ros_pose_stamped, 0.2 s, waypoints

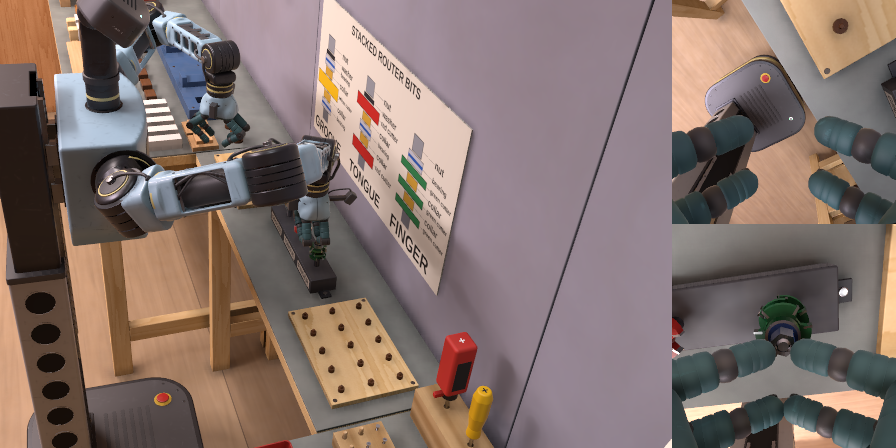R 444 -125 99, 0 0 -100, -9 -100 0, 7, tips 19 -12 110, 19 11 110, -19 7 108, -19 -8 107. L 310 202 175, -2 2 -100, 86 -51 -3, 31, tips 19 23 109, 19 -24 109, -19 -23 109, -19 23 109. Base. Camera 6 -1347 1044, 31 76 -57, 94 -32 9
right_pose: {position: {x: 0.4443, y: -0.1249, z: 0.0988}, orientation: {x: 0.999, y: -0.046, z: 0.000, w: 0.002}}
right_gripper: {position: 0.0072}
right_thumb: {thumb_x: 0.0186, thumb_y: -0.0120, thumb_z: 0.1098}
right_index: {index_x: 0.0186, index_y: 0.0113, index_z: 0.1099}
right_middle: {middle_x: -0.0186, middle_y: 0.0070, middle_z: 0.1076}
right_ring: {ring_x: -0.0186, ring_y: -0.0077, ring_z: 0.1071}
left_pose: {position: {x: 0.3101, y: 0.2017, z: 0.1748}, orientation: {x: -0.869, y: -0.494, z: 0.006, w: 0.014}}
left_gripper: {position: 0.0310}
left_thumb: {thumb_x: 0.0186, thumb_y: 0.0235, thumb_z: 0.1089}
left_index: {index_x: 0.0186, index_y: -0.0238, index_z: 0.1091}
left_middle: {middle_x: -0.0186, middle_y: -0.0232, middle_z: 0.1087}
left_ring: {ring_x: -0.0186, ring_y: 0.0228, ring_z: 0.1086}
base: {forward: 0.0000, left: 0.0000, turn_left: 0.000}

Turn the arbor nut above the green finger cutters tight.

right_pose: {position: {x: 0.4443, y: -0.1249, z: 0.1138}, orientation: {x: 0.999, y: -0.047, z: 0.000, w: 0.001}}
right_gripper: {position: 0.0284}
right_thumb: {thumb_x: 0.0186, thumb_y: -0.0230, thumb_z: 0.1088}
right_index: {index_x: 0.0186, index_y: 0.0233, index_z: 0.1089}
right_middle: {middle_x: -0.0186, middle_y: 0.0220, middle_z: 0.1086}
right_ring: {ring_x: -0.0186, ring_y: -0.0217, ring_z: 0.1081}
left_pose: {position: {x: 0.3099, y: 0.2021, z: 0.1746}, orientation: {x: -0.867, y: -0.497, z: 0.007, w: 0.015}}
left_gripper: {position: 0.0317}
left_thumb: {thumb_x: 0.0186, thumb_y: 0.0239, thumb_z: 0.1089}
left_index: {index_x: 0.0186, index_y: -0.0237, index_z: 0.1087}
left_middle: {middle_x: -0.0186, middle_y: -0.0235, middle_z: 0.1088}
left_ring: {ring_x: -0.0186, ring_y: 0.0227, ring_z: 0.1088}
base: {forward: 0.0009, left: 0.0002, turn_left: 0.001}
